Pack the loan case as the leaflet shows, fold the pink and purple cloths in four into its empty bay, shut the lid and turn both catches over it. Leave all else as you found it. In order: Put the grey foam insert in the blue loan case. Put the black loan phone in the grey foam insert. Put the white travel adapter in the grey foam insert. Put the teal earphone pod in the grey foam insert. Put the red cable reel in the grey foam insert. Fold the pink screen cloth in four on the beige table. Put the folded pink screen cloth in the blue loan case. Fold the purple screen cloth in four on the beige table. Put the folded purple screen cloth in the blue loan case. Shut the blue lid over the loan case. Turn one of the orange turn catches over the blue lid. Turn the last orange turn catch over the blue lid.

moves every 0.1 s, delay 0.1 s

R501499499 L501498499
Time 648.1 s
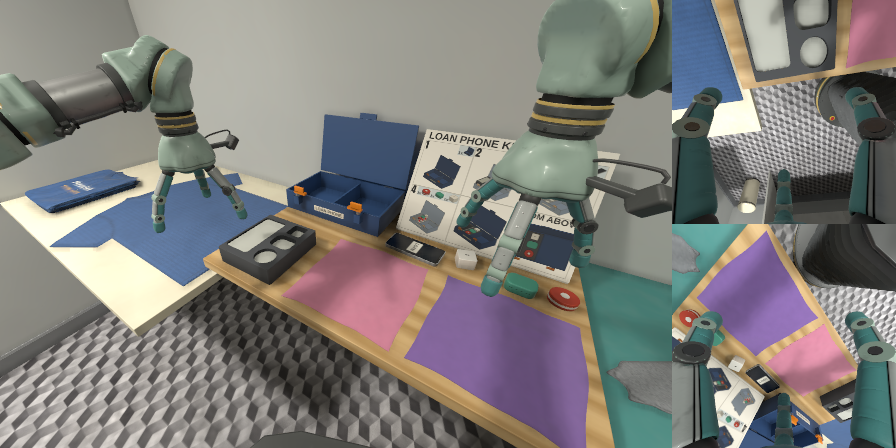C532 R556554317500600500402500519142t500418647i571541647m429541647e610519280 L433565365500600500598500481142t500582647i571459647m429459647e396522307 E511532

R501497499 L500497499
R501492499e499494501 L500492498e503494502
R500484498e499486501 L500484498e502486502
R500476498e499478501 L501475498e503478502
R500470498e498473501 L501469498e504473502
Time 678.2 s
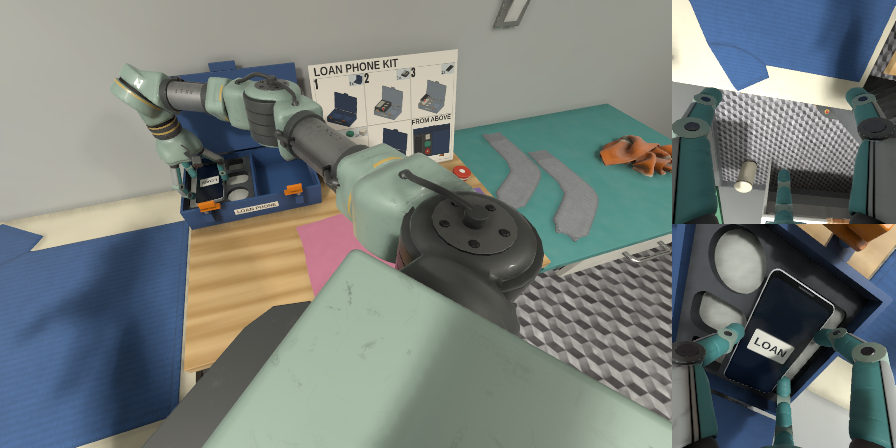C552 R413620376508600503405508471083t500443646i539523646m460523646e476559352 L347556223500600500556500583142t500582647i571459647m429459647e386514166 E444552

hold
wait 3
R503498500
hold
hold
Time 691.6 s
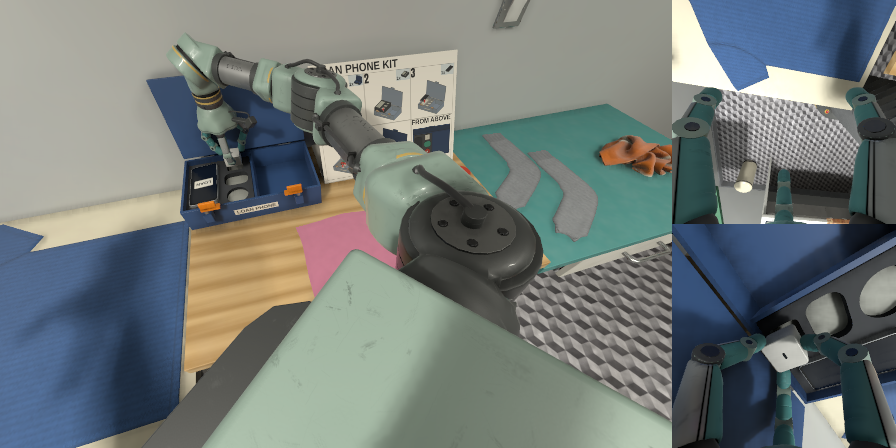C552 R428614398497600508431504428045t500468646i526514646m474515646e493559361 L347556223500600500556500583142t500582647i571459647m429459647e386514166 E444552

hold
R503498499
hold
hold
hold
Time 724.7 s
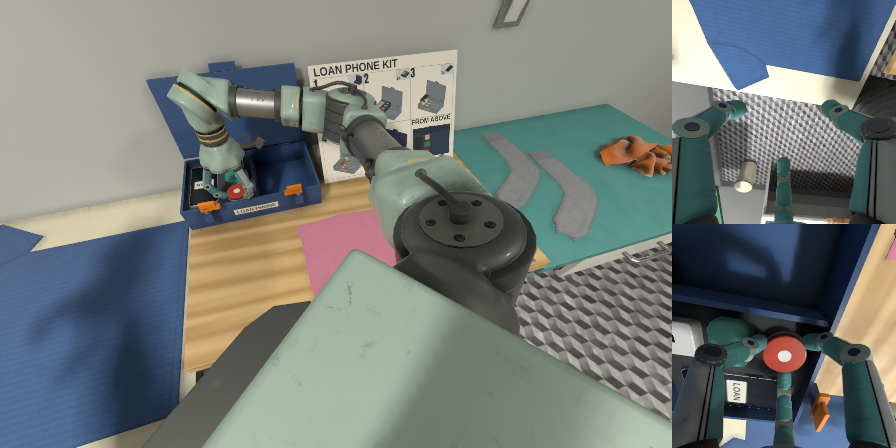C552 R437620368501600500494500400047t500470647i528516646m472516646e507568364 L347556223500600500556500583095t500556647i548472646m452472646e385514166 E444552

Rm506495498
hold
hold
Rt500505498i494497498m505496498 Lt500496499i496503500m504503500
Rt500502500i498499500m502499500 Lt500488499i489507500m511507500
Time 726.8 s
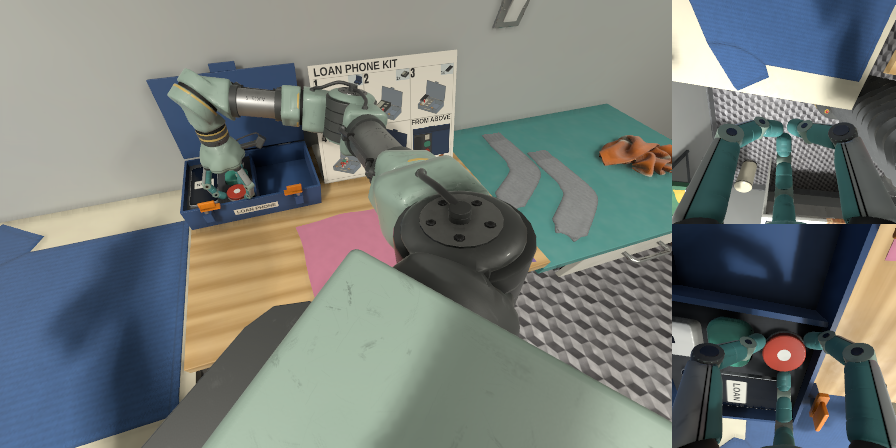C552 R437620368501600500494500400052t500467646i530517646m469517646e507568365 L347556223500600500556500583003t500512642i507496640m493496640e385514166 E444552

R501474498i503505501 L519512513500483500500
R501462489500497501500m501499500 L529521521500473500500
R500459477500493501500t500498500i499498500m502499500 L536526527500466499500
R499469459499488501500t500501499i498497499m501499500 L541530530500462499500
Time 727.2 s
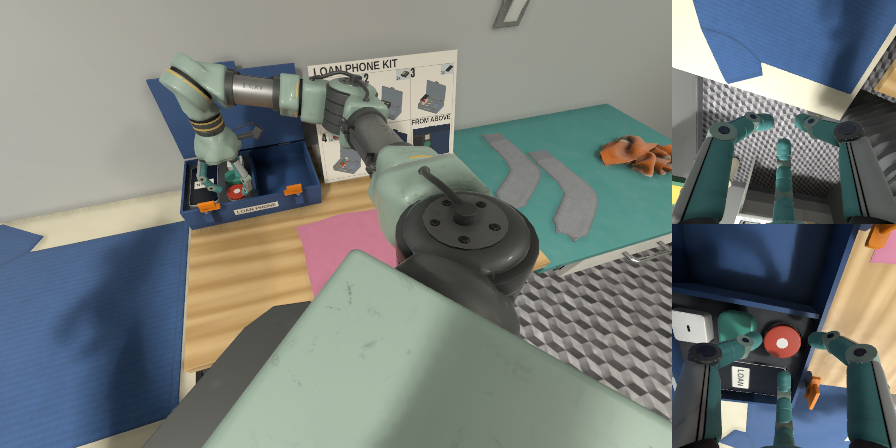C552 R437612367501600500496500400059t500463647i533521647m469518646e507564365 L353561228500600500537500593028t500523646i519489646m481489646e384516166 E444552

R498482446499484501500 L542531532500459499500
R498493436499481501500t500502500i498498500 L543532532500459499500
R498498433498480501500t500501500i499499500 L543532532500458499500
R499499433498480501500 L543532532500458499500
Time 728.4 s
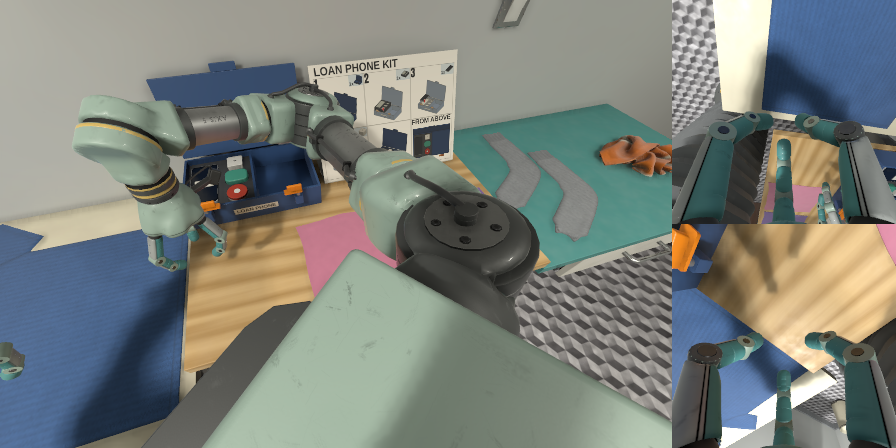C552 R435606314498600496548497412054t500465647i530518647m470517646e489565359 L395594261503600503413501550029t500523646i520489646m480489646e375545191 E444552

L539528529501463499500
L533523524501469499500
L525517518501476499500
L515510510500485499500
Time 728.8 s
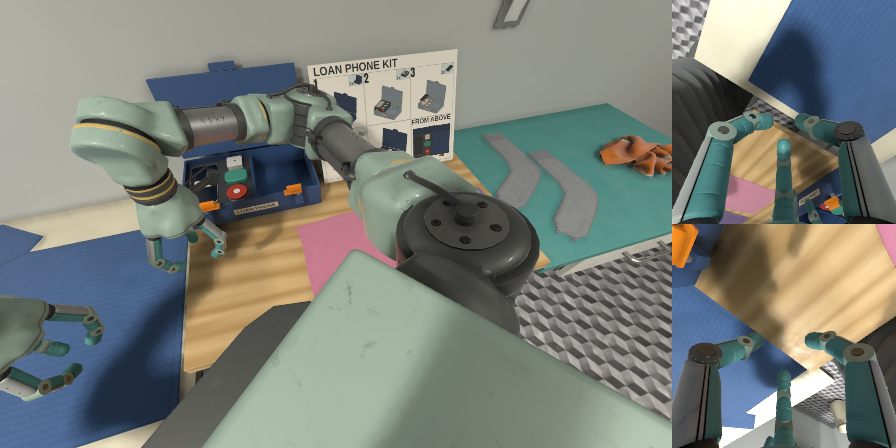C552 R435606314498600495549497413054t500465647i530518647m470517646e489565358 L407603271503600504401502511029t500523646i520489646m480489646e377556204 E444552

hold
hold
R501499499
hold
hold
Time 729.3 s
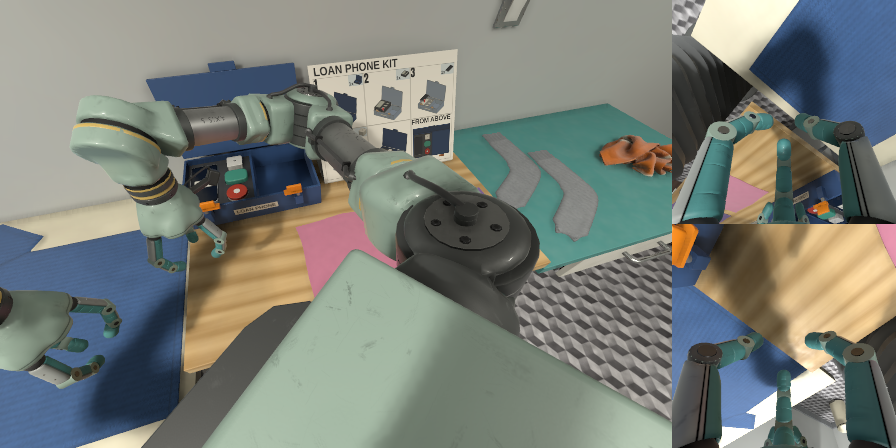C552 R435606314498600495549497413054t500465647i530518647m470517646e489565359 L410605273503600504400503502029t500523646i520489646m480489646e378559208 E444552

hold
hold
L500499499
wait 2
B500500497
B499498490
B498496478
B497494465
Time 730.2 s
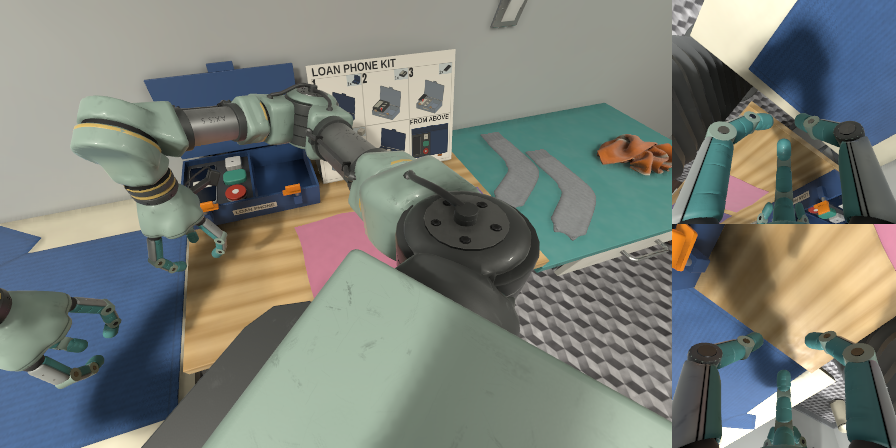C552 R435606314498600495549497413054t500465647i530518647m470517646e489565359 L410606273503600504400503502029t500523646i520489646m480489646e378559208 E444552

B497492454
B496490444
B495489436
B494488429
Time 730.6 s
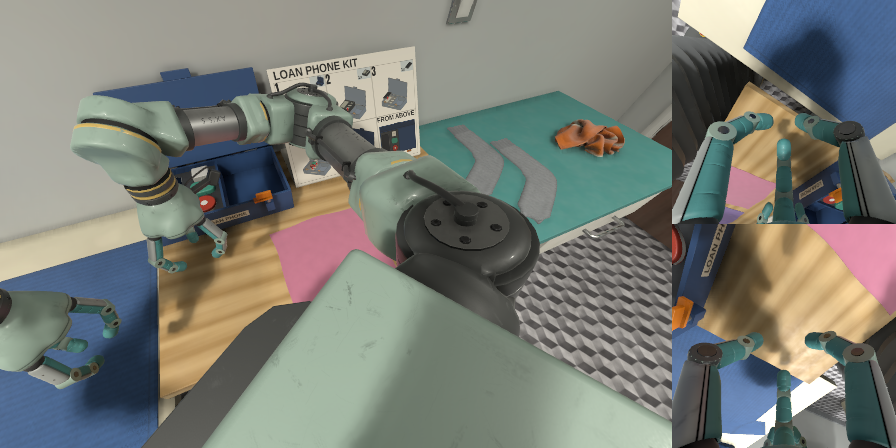C552 R435606314498600495549497413054t500465647i530518647m470517646e489565359 L410606273503600505400503502029t500523646i520489646m480489646e378559208 E444552

B494487424
B493486420
B493486418
B493486418
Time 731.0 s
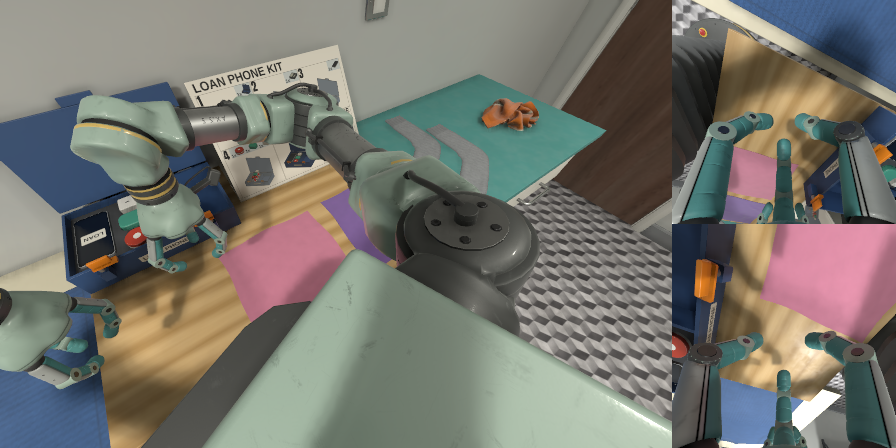C552 R435606314498600495549497413054t500465647i530518647m470517646e489565359 L410606273503600504400503502029t500523646i520489646m480489646e378559208 E444552

B494487421
L500499498 B494487426
B494488432
B495489439
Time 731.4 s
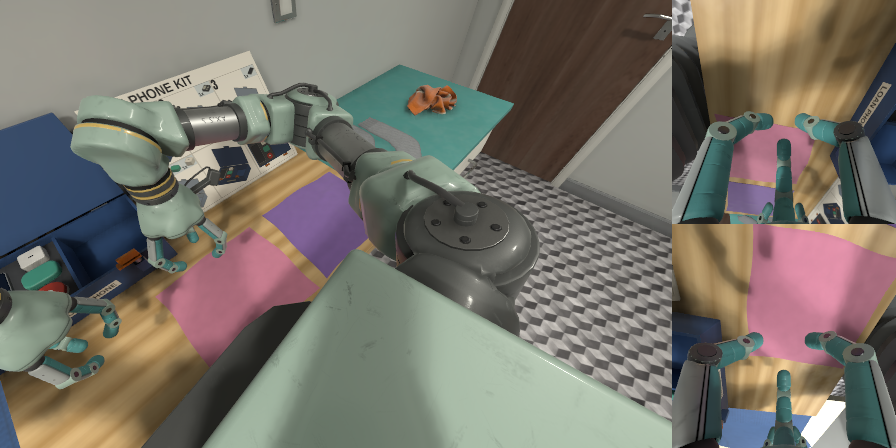C552 R435606314498600495549497413054t500465647i530518647m470517646e489565358 L410605272503600504400503502029t500523646i520489646m480489646e378559208 E444552

B496491447
B497493458
B497495470
B499497482
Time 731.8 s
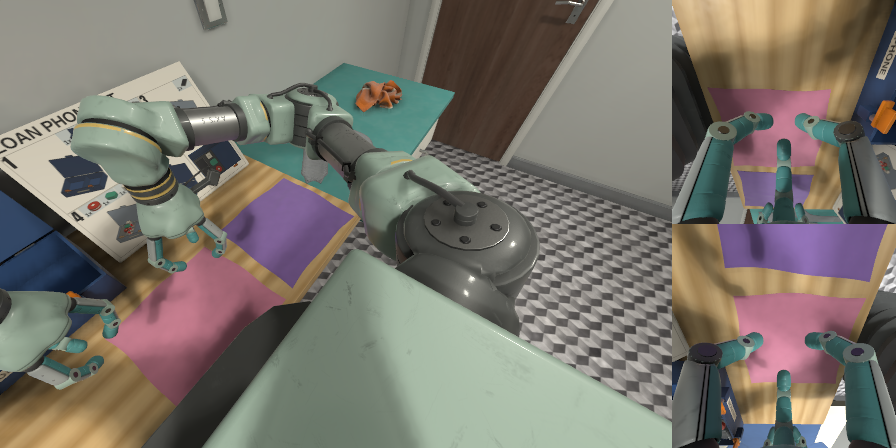C552 R435606314498600495549497413054t500465647i530518647m470517646e488565358 L409605272503600504400503502029t500523646i520489646m480489646e377559207 E444552

hold
hold
hold
hold
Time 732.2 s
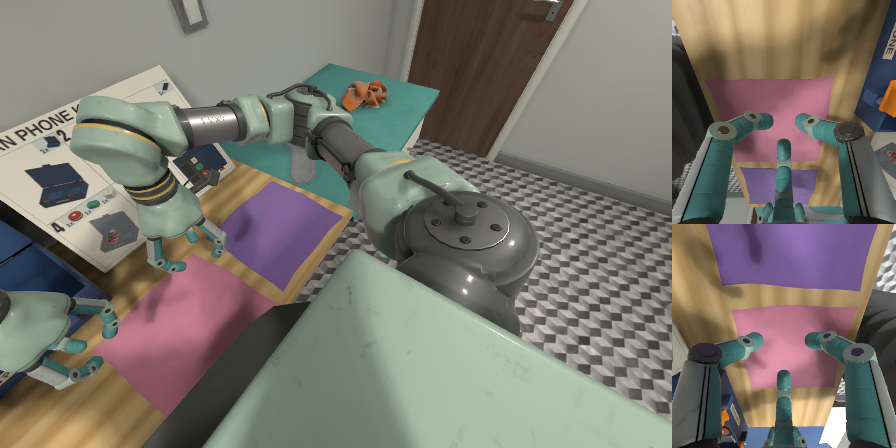C552 R435606314498600495549497413054t500465647i530518647m470517646e489565358 L409606272503600504400503502029t500523646i520489646m480489646e378559208 E444552

hold
hold
E511501
E537501
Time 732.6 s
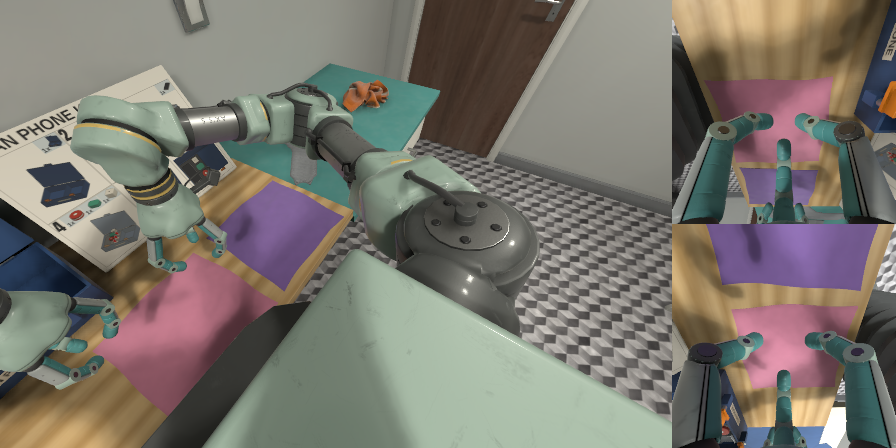C552 R435606314498600495549497413054t500465647i530518647m470517646e489565359 L410606272503600504400503502029t500523646i520489646m480489646e378559208 E444552

E571501
E605501
E628502
E637502
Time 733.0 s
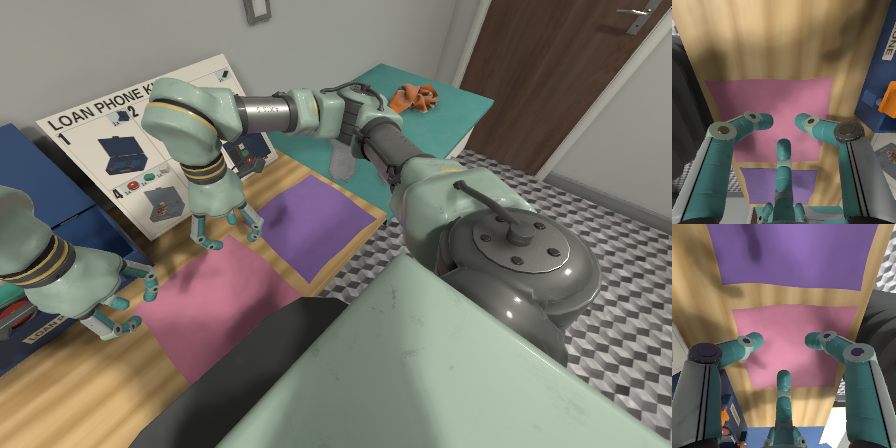C552 R455606327497600496528497404054t500465647i530518647m470517646e518565358 L422605292504600504403503524029t500523646i520489646m480489646e376559236 E457553

E630502
E607501
E572501
hold
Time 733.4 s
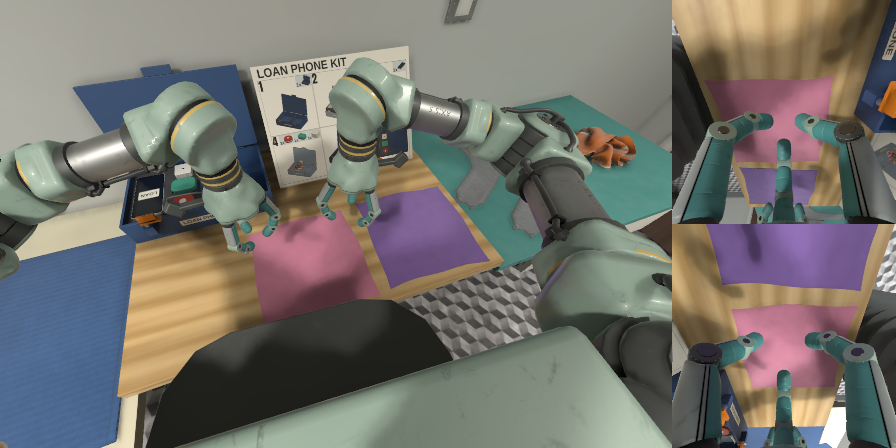C553 R512606336495600498474497404054t500465647i530518647m470517646e582565330 L465605323505600501430503571029t500523646i520489646m480489646e397559300 E488553

hold
hold
hold
hold
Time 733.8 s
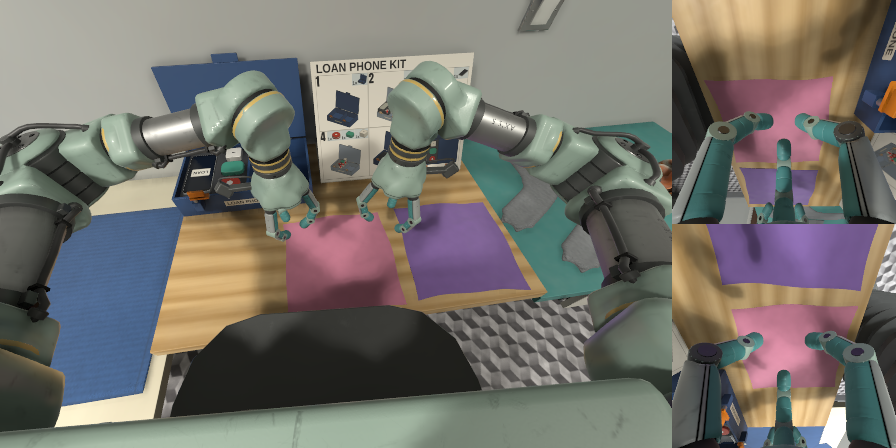C553 R526606333495600499461497408054t500465647i530518647m470517646e594565318 L478605327505600500440503580029t500523646i520489646m480489646e407559313 E496553

hold
R499507499t500501500i499499500m501500500 L499508499
R499516499t500510500i492495500m508496500 L499516499
R499524498t500512500i490494500m510495500 L499524498
R499525498t500503500i498499500m501499500 L499525498
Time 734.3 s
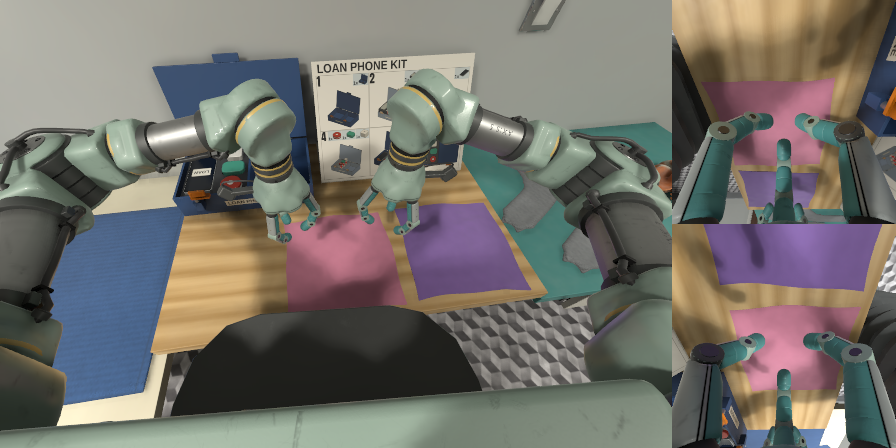C553 R526609333495600499461497408046t500470647i527516647m473516646e594567318 L478609327505600500440503580029t500523646i520489646m480489646e407561312 E496553

R499525498t500509497i487493495m512493496 L499526498
R499525498t500503500i497498500m502499500 L499525498
R499524499t500509497i489494496m510494496 L499524498
R500522499t500519492i478487488m522487488 L500522499
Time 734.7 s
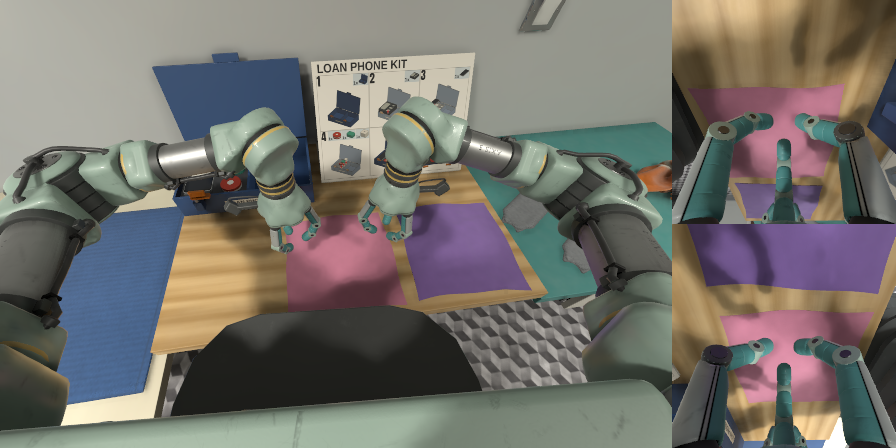C553 R525618333495600499461497408028t500478645i518511645m481511645e595572316 L477618327505600500440503580029t500523646i520489646m480489646e407567311 E496553

R500515499t500502499i497498499m503498499 L500515499
Rt500508497i490494495m510494496
Rt500488506i514508508m487508508
Ri511507506
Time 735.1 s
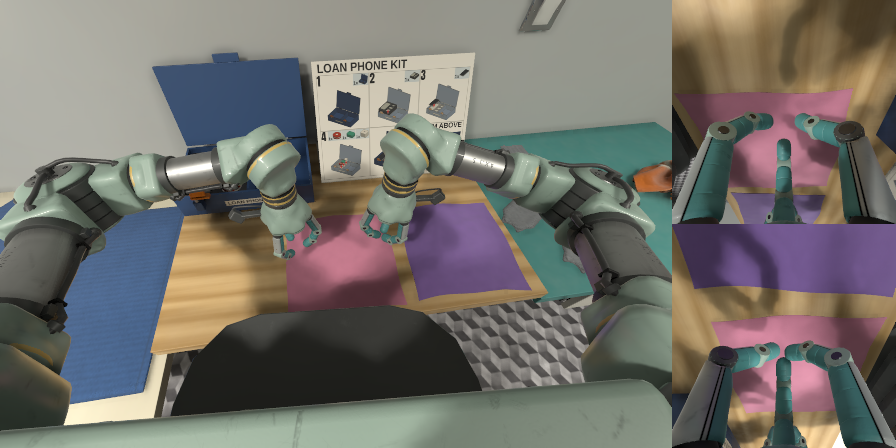C553 R525623333495600499461497408005t500487642i507504640m492504641e595576315 L477623327505600500440503580029t500523646i520489646m480489646e406571310 E496553

Rt500490504
hold
R501504498500499500500t500492500i508504500m493504500 L499504496500499500500t500509500i508496500m492496500
R503514496500498500500t500491500i509505500m492505500 L500514491500498500500
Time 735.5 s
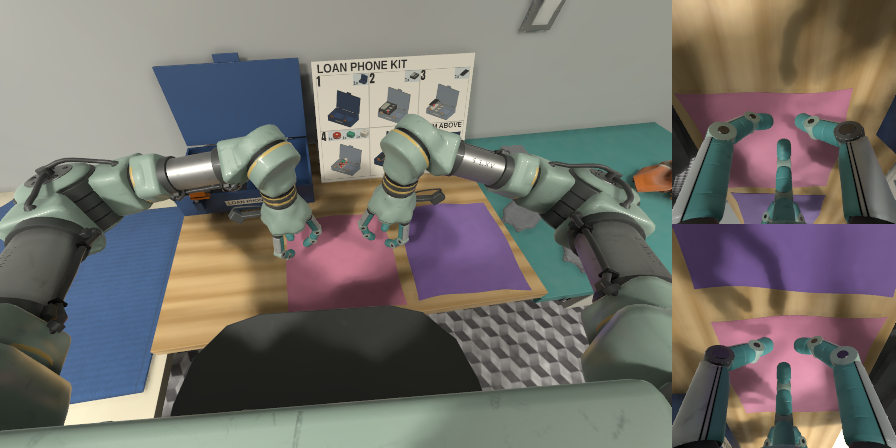C553 R525623333495600499461497408029t500477646i519511647m480511647e595576315 L477623327505600500440503580029t500523646i520489646m480489646e406571310 E496553

R505521495500497500500 L500521489500497500500t500507500
R504521495 L500521491
R502516497 L500517495
R500513498 L499514497
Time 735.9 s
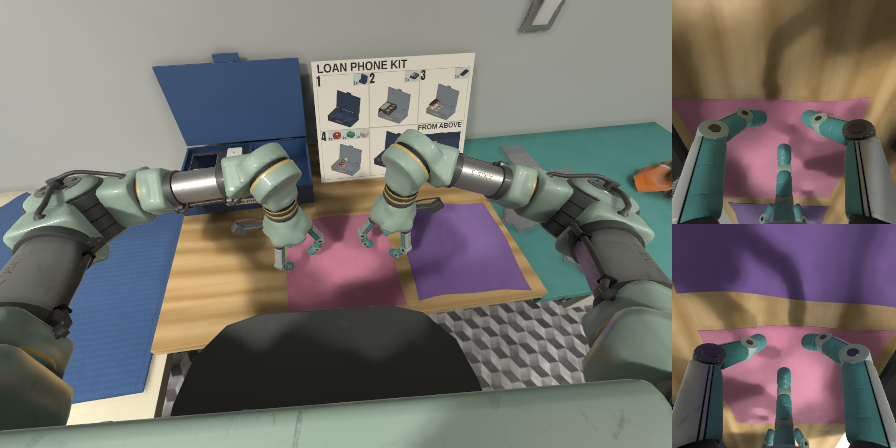C553 R527630332495600498464497407047t500469646i527516647m473516647e596580313 L477629324505600500438503578046t500531646i527485646m473485646e406575309 E496553

R500509499 L499510499
L499505499
hold
hold
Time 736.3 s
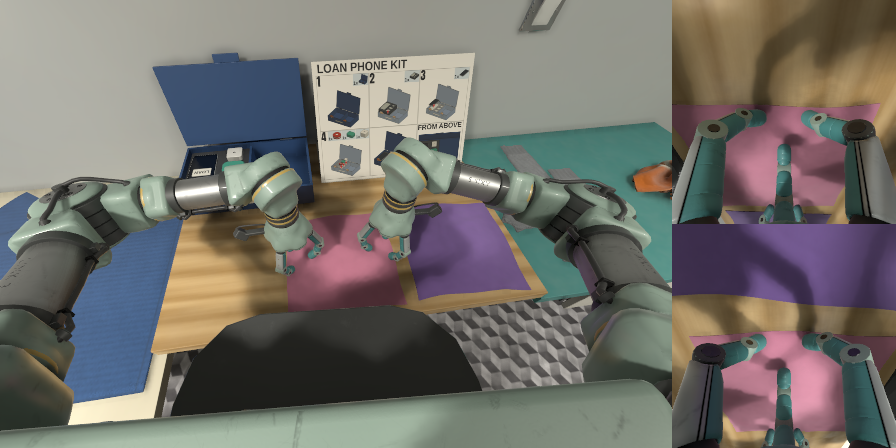C553 R527632332495600499464497407047t500469646i528516646m473516647e596582312 L477632324505600501438503578046t500531646i527484646m473485646e406577308 E496553

Rt500504500i496498500m505497500 Lt500496500i497502500m504502500
R499501499
Rt500504500 Lt500496500
Rt500504500i496497500m505497499 Lt500496500i497502500m504502500
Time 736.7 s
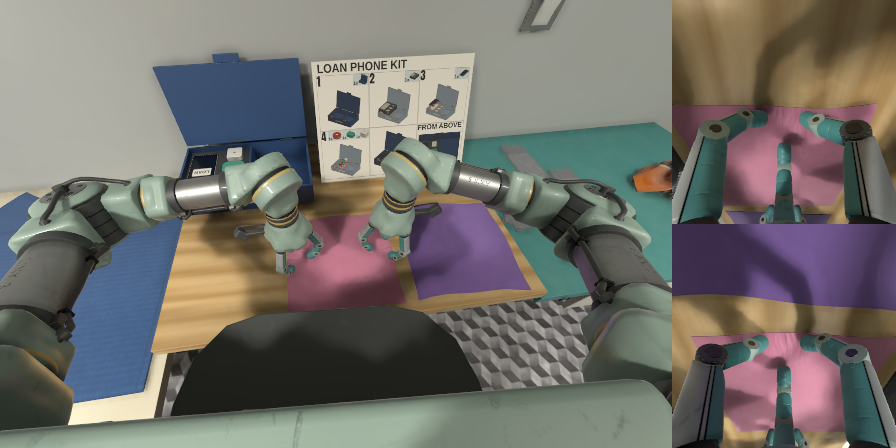C553 R527633332495600499464497407040t500472646i525515646m476514647e596582312 L477633325505600501438503578040t500528646i525486646m476486646e406577308 E496553

Rt500504501m505497500 Lt500496500i497501501m504502500
Ri497498501m505497500 Lt500496500i497501501
R500500498t500504500i497498500m504498500 Lt500496501i497502501m504502501
Rt500505500i496498500m505497500 Lt500496500i497502500m504502500
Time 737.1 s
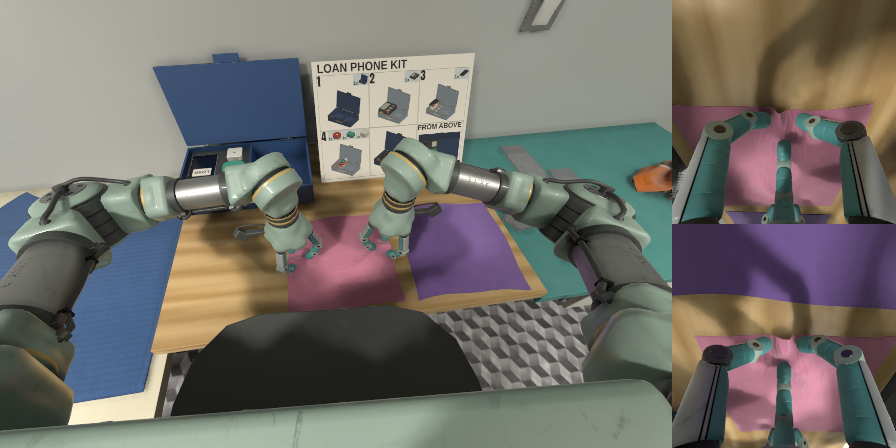C553 R527632332495600499464497407031t500476647i521513647m481511647e596582312 L477632324505600501438503578032t500523646i522487646m479488646e406577308 E496553

Rt500505500i496497500m505497500 Lt500496500i496502500m504502500
Rt500505500i496497500 Lt500495500i496502500m505503499
Rt500504500i496497500m505497500 Lm505503500
Rt500504500i496498500m505497500 Lt500496500i497502500
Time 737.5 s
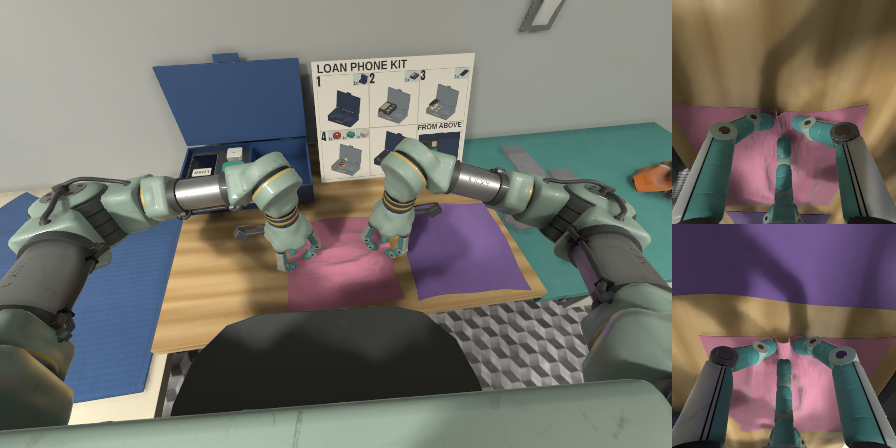C553 R527632332495600499464497407020t500482646i517510646m486508647e596582312 L477633325505600501438503578022t500518646i518489646m484491646e406577308 E496553

Rt500504500i496498500m505497499 Lt500496500i497502500m504502500
R500501499t500504500i496498500m505497499 L500501498t500496500i497502501m504503500
Rt500504500i496498500m505497499 Lt500496501i497502501m505503500
Rt500504500i496498500 Lt500496501i497502501
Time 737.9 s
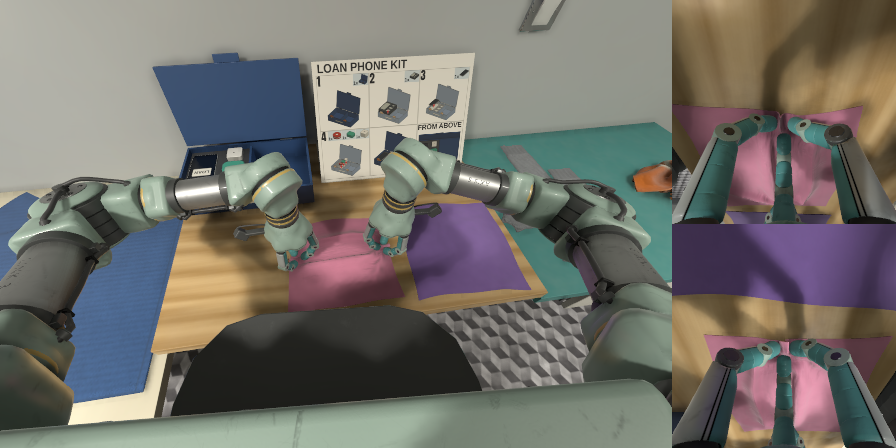C553 R527633332495600499464497407009t500487646i512508646m491505647e596582312 L477633324505600501438503578013t500513646i515491646m488493647e406578308 E496553

Rt500504500i496497500m504498500 L500501499t500495500i496502500m505503499
Rt500504500m504498500 Lt500494500i496503500m505503500
Rt500504500i496497500m505498500 L500501499t500494500i495503500m505503500
Rt500505500i500499500m506497499 Lt500494500i496503500m506503500
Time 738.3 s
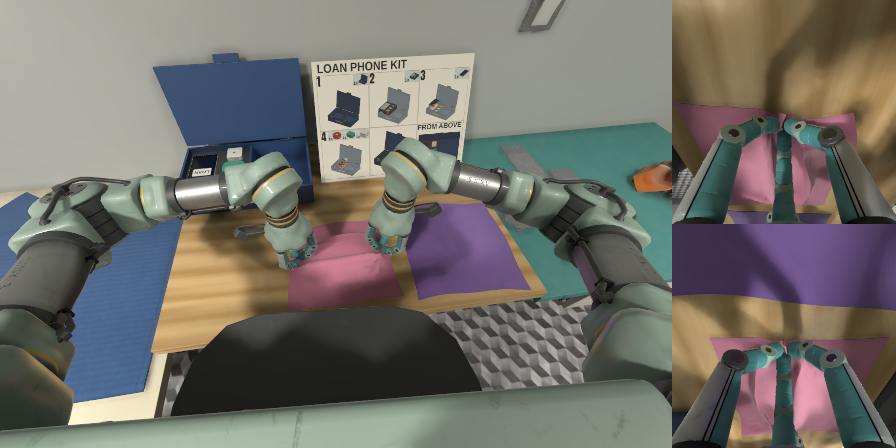C553 R527632332495600499464497407003t500490647i510507647m494503648e596582312 L477632325505600501438503578005t500508647i511492647m492495648e406577308 E496553

R499501498t500505500m503499499 Lt500493499i495504500m507504499
R500501498t500506499 Lt500493498i495504499m505503498
R500501498t500507499 L499501498t500494499i494504499m502502498
R500500498t500508496i490494495m511494494 Lt500496498i497503498m504503497
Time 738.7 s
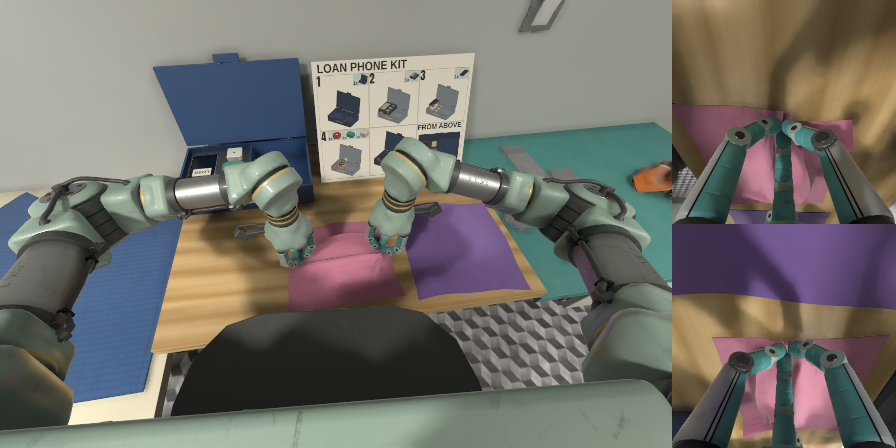C553 R527632332495600499464497407002t500494648i511507648m494504648e596582312 L477632325505600501438503578000t500505648i508494648m494496649e406577308 E496553

Rt500520487i475484482m527484479 Lt500484490i482512487m520513486
R500501498t500530476i463477465m538477461 Lt500472480i469520472m534521470
Rt500533473i460476460m541475455 Lt500465471i462524459m541525455
Li464522461
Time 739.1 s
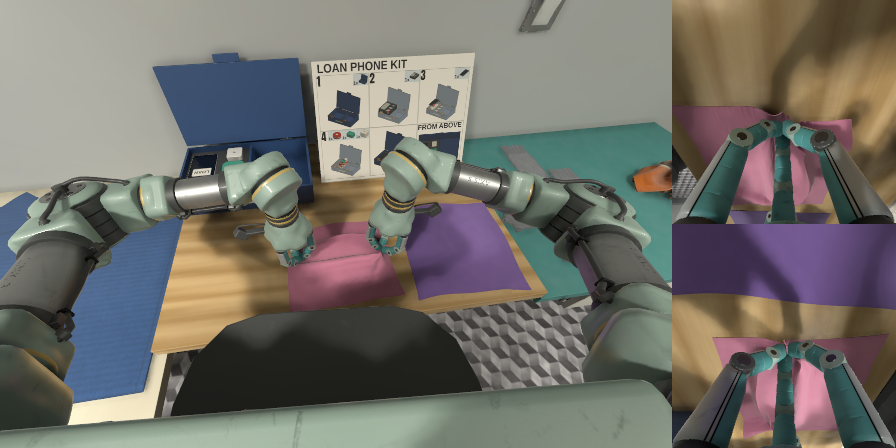C553 R527632332495600499464497407000t500495647i510507647m496504648e596582312 L477632325505600501438503578000t500504647i504496646m495495648e406577308 E496553

hold
hold
hold
hold
hold
hold
L499501498
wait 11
R500495498 L499495498
R500489498 L499489498
R500484499 L500484499
R500483499 L500483499
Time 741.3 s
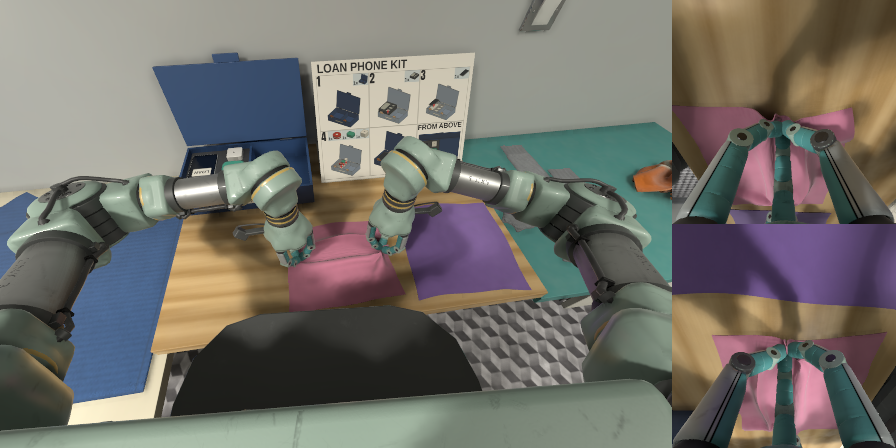C553 R527631332495600499464497407000t500496647i510507647m496504648e596581312 L477631324505600501438503578000t500503647i504495646m495495648e406577308 E496553

R500487499 L500488499
hold
L500497499
Lt500485489i482512487m522514483
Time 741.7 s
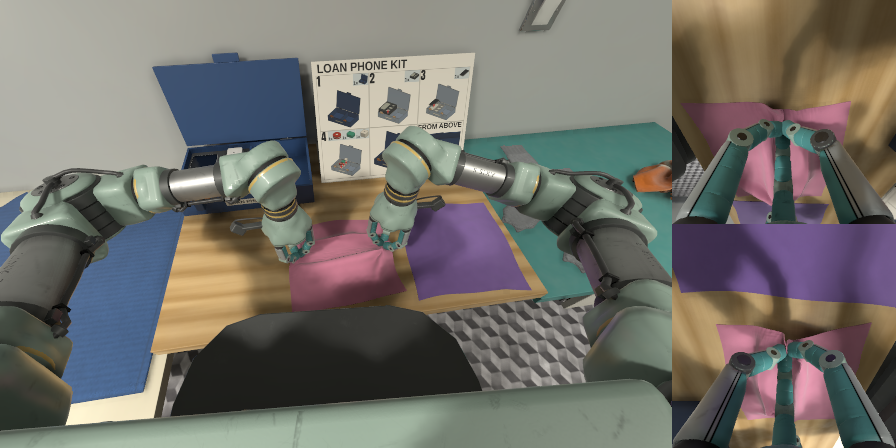C553 R527627332495600499464497407000t500496647i510507647m496504648e596578313 L477627324505600501438503578000t500503647i504495646m495495648e406574309 E496553

hold
Lt500483488i481513485m523515481
Lt500476482i474516476m530518472
Lt500480486i478513482m526515478
Lt500484489i482510485m521512482
Lt500501496i498500495m504503493
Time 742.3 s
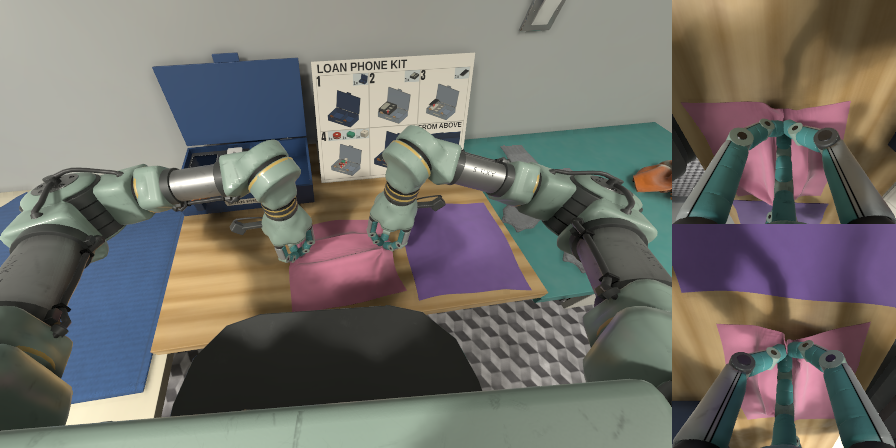C553 R527627332495600499464497407000t500496647i510507647m496504648e596578313 L477627324505600500438503578000t500506647i505497645m495497647e406574309 E496553

Lt500521500i517489501m484491499
Lt500527500i524485502m476487500
hold
Lm486492501
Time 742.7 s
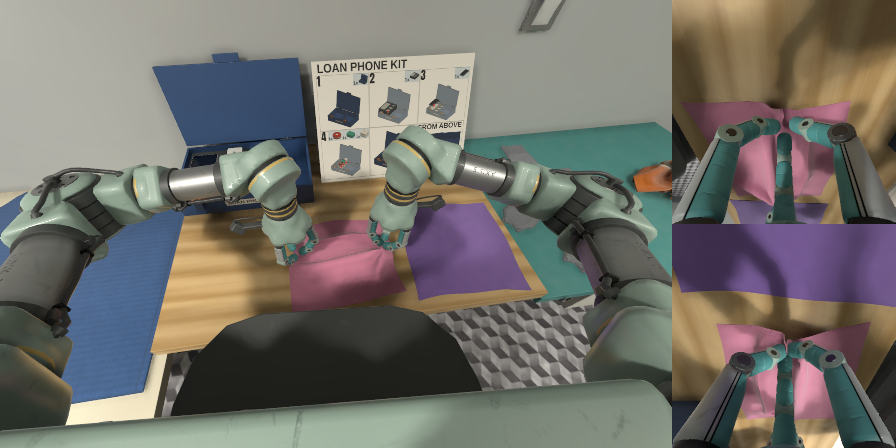C553 R527627332495600499464497407000t500496647i510507647m496504648e596578313 L477627324505600500438503578022t500522646i516490645m485492646e406574309 E496553

Lt500503500i504498500m495497500
Li501500500m499499500
L501501499t500499500m501500500
L503504500i499501500
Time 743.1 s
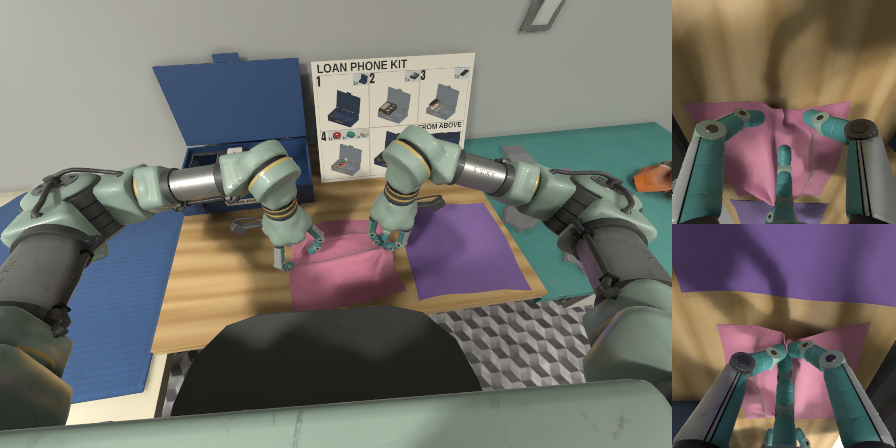C553 R527627332495600499464497407000t500496647i510507647m496504648e596578313 L477627324505600500438503578050t500533646i528482646m471484647e406574309 E496553

L505507500
L506509500t500499500i499501500
L505510500i499502500m501500500
L503511500
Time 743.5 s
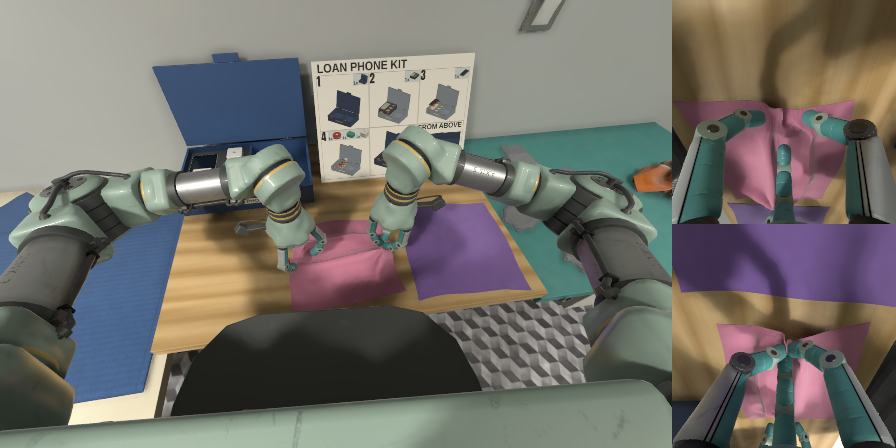C553 R527627332495600499464497407000t500496647i510507647m496504648e596578313 L479630325505600500438503578048t500532646i527483646m472484646e407575309 E496553

L501509499
L500505499
hold
Lt500497500i496502500m504503499
Lt500492498i490505497m510506497
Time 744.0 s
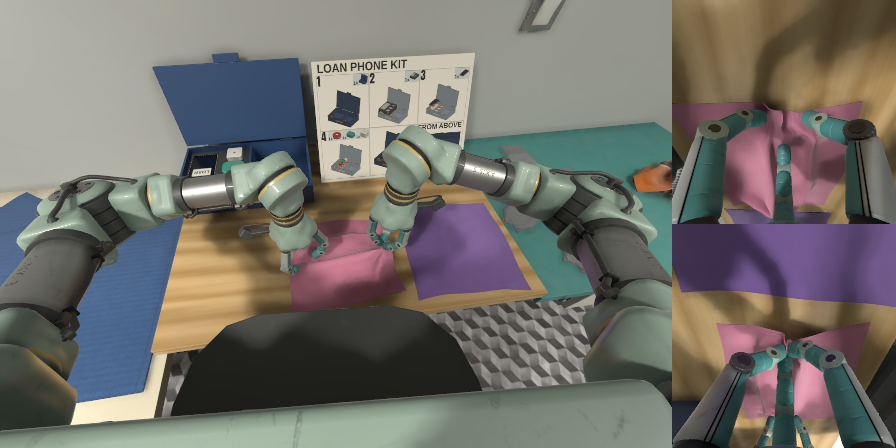C553 R527627332495600499464497407000t500496647i510507647m496504648e596578313 L480632325505600501438503578046t500532646i527485646m473484646e408577309 E496553

Lt500488496i485508494m515509494
Lt500491497i490506496m511506496
Lt500497500i497502500m504502500
Li502499502m499499502
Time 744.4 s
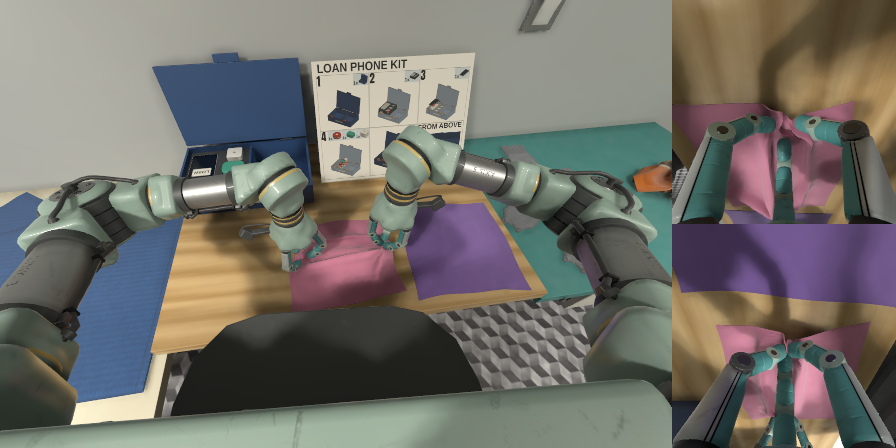C553 R527627332495600499464497407000t500496647i510507647m496504648e596578313 L480633325505600500438503578021t500521643i515491642m485491642e408578309 E496553

Lt500505502i505497503m494497503
Lt500508502i510495503m490494503
Lt500511502i512493503m488493503
Lt500510502
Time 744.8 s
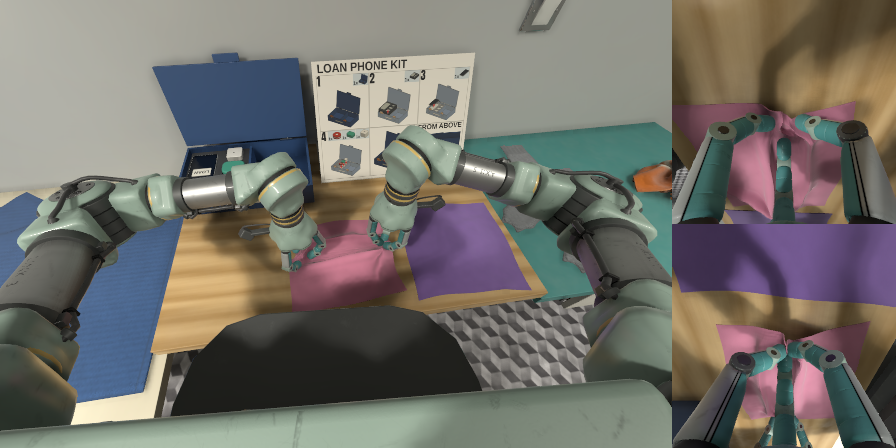C553 R527627332495600499464497407000t500496647i510507647m496504648e596578313 L480633325505600501438503578029t500524645i519489645m481489645e408578309 E496553

Lt500508502i508495502
Lt500506501i507496501
Li506497501
Li506497501
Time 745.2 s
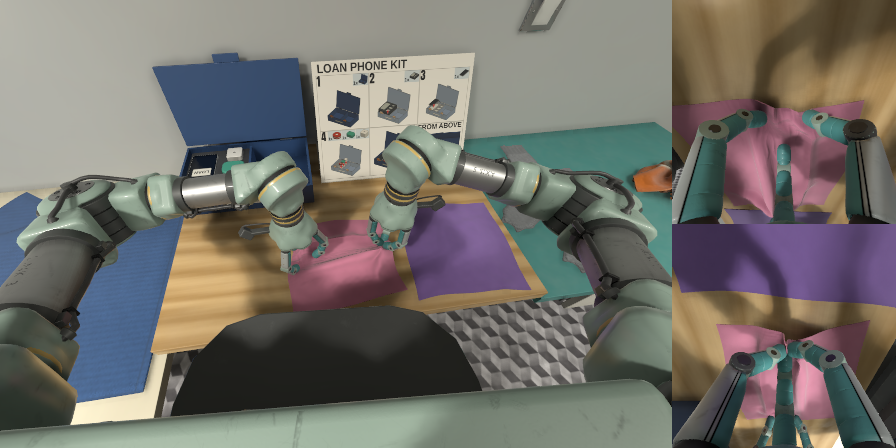C553 R527627332495600499464497407000t500496647i510507647m496504648e596578313 L480632325505600501438503578047t500533647i527484646m472484647e408577309 E496553

L499501499i505498501
hold
L499502498t500501500i501501500m503502499
Lt500495499i494505499m508505498
Lt500490497i488508496m513508495
Lt500487496i486509495m515508494
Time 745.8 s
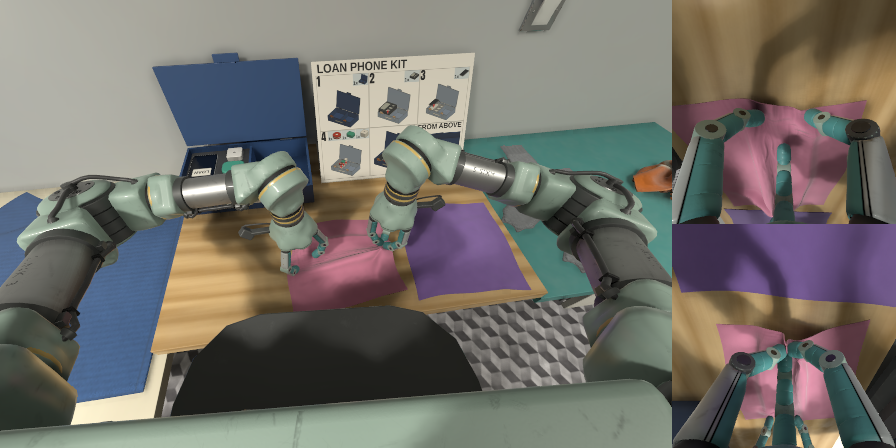C553 R527627332495600499464497407000t500496647i510507647m496504648e596578313 L480632325505600501438503578048t500534646i528483646m475485646e408578309 E496553

Lt500491498i491506497m509505497
Lt500498501i498501501m501501501
Li503498503m497498503
Lt500500502i501499502m499499502
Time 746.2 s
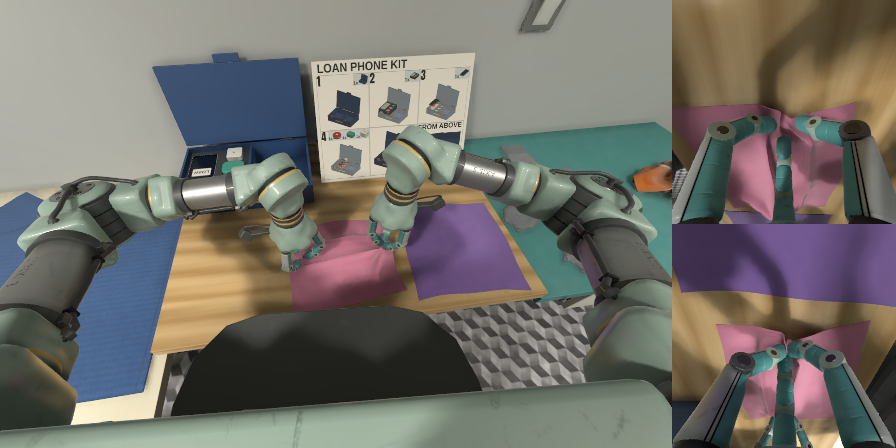C553 R527627332495600499464497407000t500496647i510507647m496504648e596578313 L479633325505600501438503578021t500523643i516491642m487492642e408578309 E496553

Lt500489497i488507494m512507494
L500501499t500478489i474515482m526515481
Lt500471483i467519473m532519472
Lt500478487i475514480m524514479
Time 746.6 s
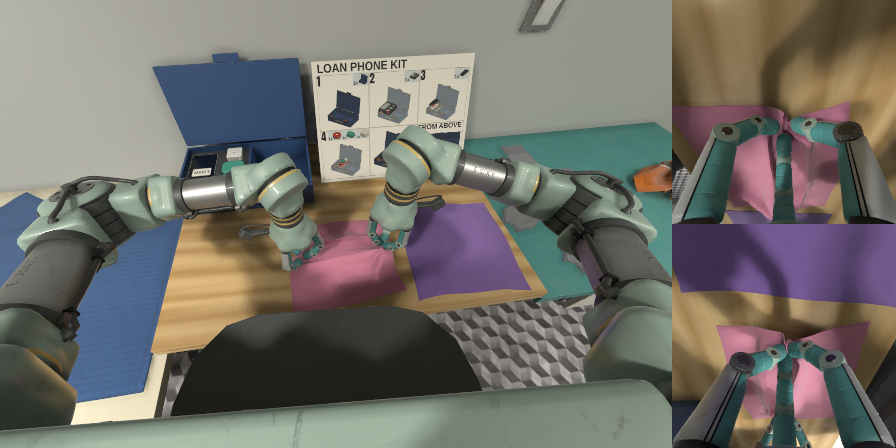C553 R527627332495600499464497407000t500496647i510507647m496504648e596578313 L479633325505600501438503578002t500513641i507496639m495497639e408578309 E496553

L500500499t500480488i477514482m523513481
L500501499
Lt500478486i476515479m525514479
Lt500477485i475515478m526515478
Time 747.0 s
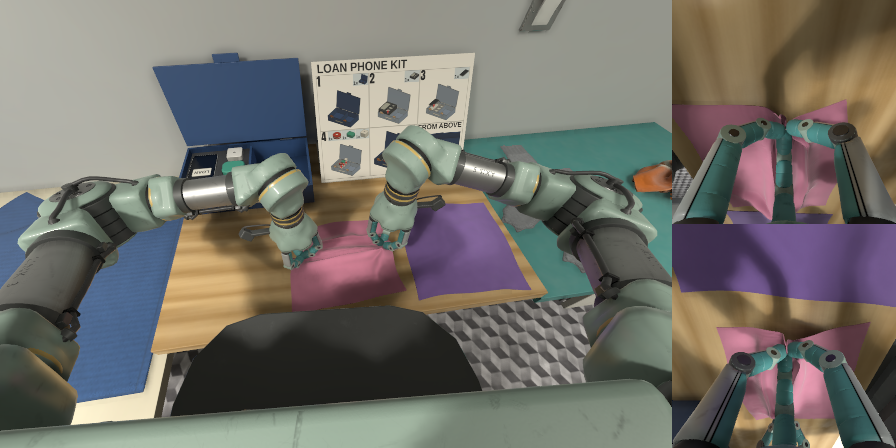C553 R527627332495600499464497407000t500496647i510507647m496504648e596578313 L480633325505600501438503578000t500512642i506497639m496498639e408578309 E496553

Lt500475485i474515478
L499501499t500475484i473516477m527515477
Lt500474483m528516476
Li472517474m528516474
L500502499t500474482
